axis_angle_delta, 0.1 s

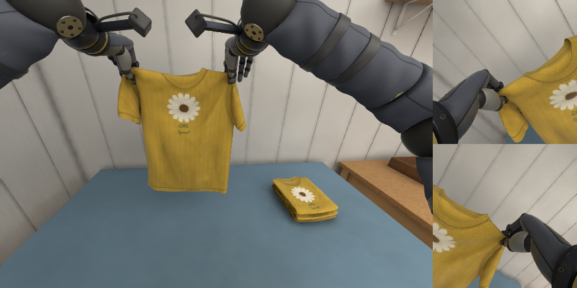R 620 -89 513, 57 0 -82, 82 0 57, 0, tips 14 46 124, 23 53 126, 4 45 124, -13 47 122, -28 49 110. L 618 165 513, 57 0 -82, -82 0 -57, 0, tips 10 -44 123, 22 -48 125, 4 -54 129, -12 -47 122, -28 -88 110. Base. Head -5 25. Camera 142 -8 538, 90 -8 -42, -9 -100 0

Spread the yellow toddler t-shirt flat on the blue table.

right position: 0.0 0.0 0.0; thumb: 0.8 4.0 -2.5; index: -0.5 -2.5 -1.3; middle: 0.1 -1.0 -0.7; little: 0.0 0.1 0.0
left position: 0.0 0.0 0.0; thumb: 1.0 -3.6 -2.3; index: -0.5 2.3 -1.3; middle: 0.1 1.9 -1.1; little: 0.1 0.0 0.0
